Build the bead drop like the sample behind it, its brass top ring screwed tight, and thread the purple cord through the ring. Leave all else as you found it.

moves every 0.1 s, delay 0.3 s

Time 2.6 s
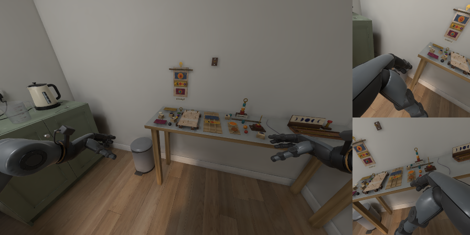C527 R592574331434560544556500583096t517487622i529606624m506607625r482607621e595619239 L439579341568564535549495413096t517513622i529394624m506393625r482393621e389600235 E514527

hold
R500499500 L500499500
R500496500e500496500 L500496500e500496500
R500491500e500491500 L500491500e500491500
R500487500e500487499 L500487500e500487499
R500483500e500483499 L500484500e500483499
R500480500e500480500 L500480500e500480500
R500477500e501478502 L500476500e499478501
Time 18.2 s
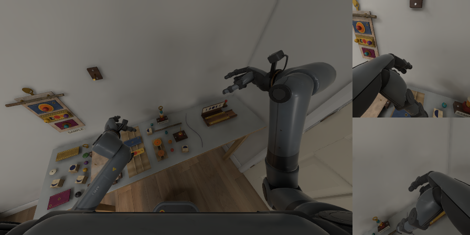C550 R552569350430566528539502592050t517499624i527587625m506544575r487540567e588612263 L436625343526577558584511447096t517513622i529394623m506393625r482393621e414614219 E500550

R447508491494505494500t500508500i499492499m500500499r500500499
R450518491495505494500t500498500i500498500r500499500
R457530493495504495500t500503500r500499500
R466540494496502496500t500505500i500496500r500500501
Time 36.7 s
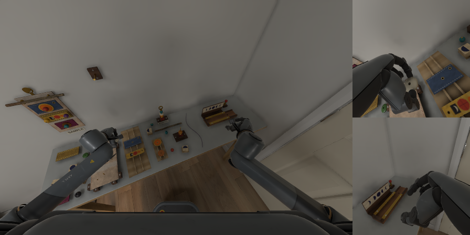C550 R577625341478577560588489547026t517517624i526575625m506544574r487540566e615596225 L418650333500600500540500408015t517476608i526433608m506455564r487458557e391597228 E500550

L552499518500513499500
L552499518501514499500
L551499519501514499500
L551499519500513500500
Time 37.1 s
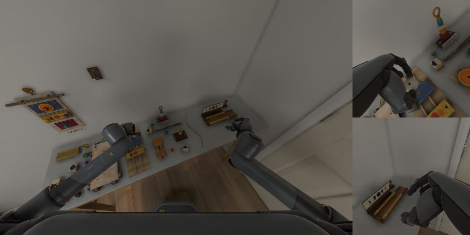C550 R577625341478577560588489547026t517517624i526575625m506544574r487540566e615596225 L440650342500600499521500402015t517476608i526433608m506455564r487458557e396603242 E500550

L552499519500513500500e522504536
L552500519501513499500e523502534
L552500518501514499500
L551500517500513500500
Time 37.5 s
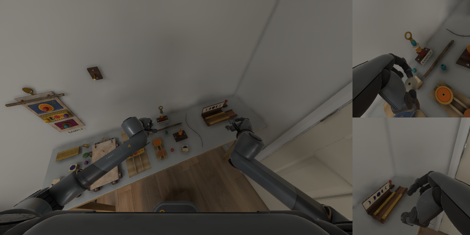C550 R577625341478577560588489547026t517517624i526575625m506544574r487540566e615596226 L463650350499600499501499400015t517476608i526433608m506455564r487458557e405607256 E500550

L548499517500512500500
L538499514500510499500
L525499509501507499500
L512499504
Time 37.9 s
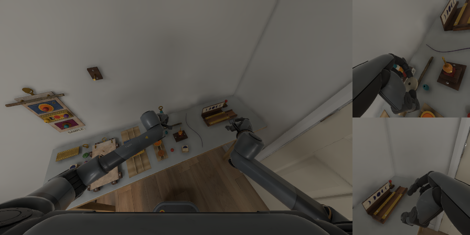C550 R577625341478577560588489547026t517517624i526575625m506544574r487540566e615596225 L485650358499600500481499402015t517476608i526433608m506455564r487458557e416608271 E500550

hold
L499500500
hold
L501501500
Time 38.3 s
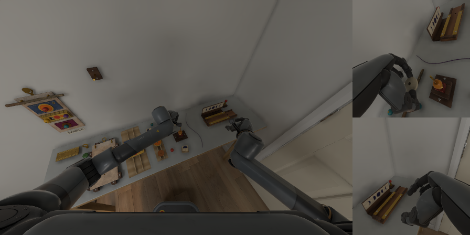C550 R577625341478577560588489547026t517517624i526575625m506544574r487540566e615596225 L497650362500600500471500404015t517476608i526433608m506455564r487458557e423607277 E500550

L511503498499500500500
L521506496497500500500
L525508496497500500500
L523510496498500500500
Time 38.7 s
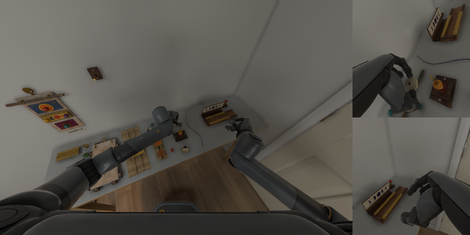C550 R577625341478577560588489547026t517517624i526575625m506544574r487540566e615596225 L497650362500600500471500404015t517476608i526433608m506455564r487458557e424607277 E500550

L514511498499500500500
L505511499
L500511499
L499510499
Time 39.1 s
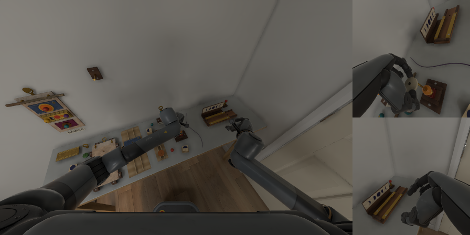C550 R577625341478577560588489547026t517517624i526575625m506544574r487540566e615596225 L506653361500600496471497404015t517476608i526433608m506455564r487458557e431608280 E500550

L500506500
hold
hold
hold
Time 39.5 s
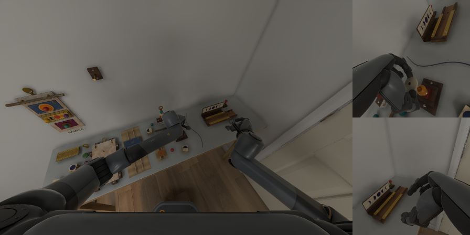C550 R577625341478577560588489547026t517517624i526575625m506544574r487540566e615596225 L508658360500600496471496404015t517476608i526433608m506455564r487458557e433609279 E500550

hold
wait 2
L499500500
hold
hold
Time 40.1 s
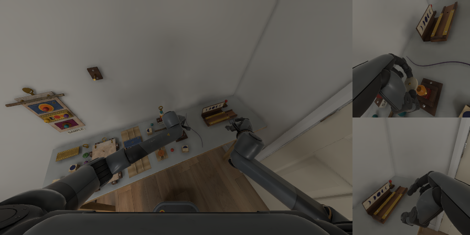C550 R577625341478577560588489547026t517517624i526575625m506544574r487540566e615596225 L508658360500600496471496404015t517476608i526433608m506455564r487458557e433609279 E500550

hold
L500509500e500499501
L500519500e501501500
L500522500
L501519500
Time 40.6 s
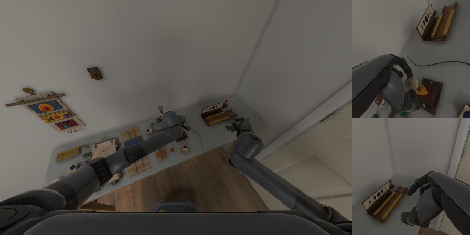C550 R577625341478577560588489547026t517517624i526575625m506544574r487540566e615596225 L508659361500600496471496404015t517476608i526433608m506455564r487458557e433609279 E500550

L500511500
L500503500
hold
hold
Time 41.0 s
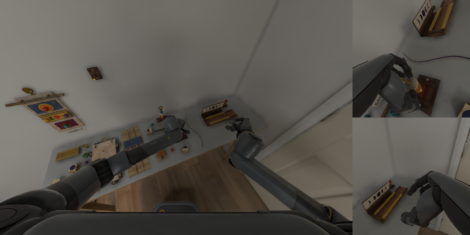C550 R577625341478577560588489547026t517517624i526575625m506544574r487540566e615596225 L507667361500600496471496404015t517475608i526433608m506455564r487458557e434610278 E500550

Rt500503500i500497500 L500500500500499500500t501497499i500503500
Rt500507499i499493499m500500499r500500499 L500500500500498500500t499500500i500501500
Rt500502500i500498500m500500501r500500501 L500500500500498500500t500501500i500499500
Rt500499500i500501500 L500501500500498500500t500502500i500499499
Rm500500501r500500501 L500501500500498500500t500503500i500498499
